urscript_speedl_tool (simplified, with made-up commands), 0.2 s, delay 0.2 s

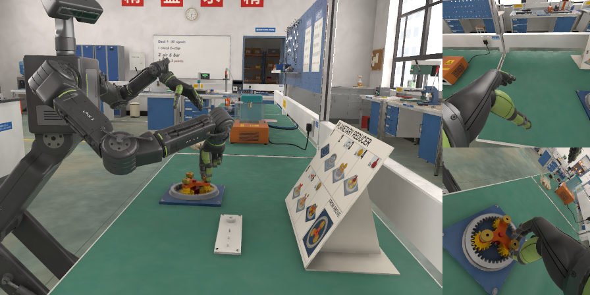R -40 333 1158, 0 100 0, -23 0 97, 20, tips 14 29 124, 24 64 125, 6 63 125, -10 40 65, -21 39 59. L -140 146 1600, 18 84 -52, -95 0 -32, 96, tips 15 12 123, 21 -106 124, 4 -106 125, -13 -107 122, -28 -104 102. Base. Camera 399, 0 20 98, 100 -2 0

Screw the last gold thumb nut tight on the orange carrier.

right: speedl(in_tool([0.001, -0.001, 0.001, 0.01, -0.03, 2.11]), a=5)
right: rq_move(247)
right: set_thumb([0.009, 0.021, -0.012])
right: set_index([0.000, -0.014, -0.009])
right: set_middle([-0.004, -0.015, -0.006])
right: set_ring([0.000, 0.000, -0.006])
right: set_little([-0.001, 0.005, -0.011])
left: speedl(in_tool([0.000, 0.000, 0.000, 0.00, 0.00, 0.00]), a=5)
left: rq_move(0)
left: set_thumb([0.000, 0.000, 0.000])
left: set_index([0.000, 0.000, 0.000])
left: set_middle([0.000, 0.000, 0.000])
left: set_ring([0.000, 0.000, 0.000])
left: set_little([0.000, 0.000, 0.000])
set_base([0.000, 0.000, 0.00])
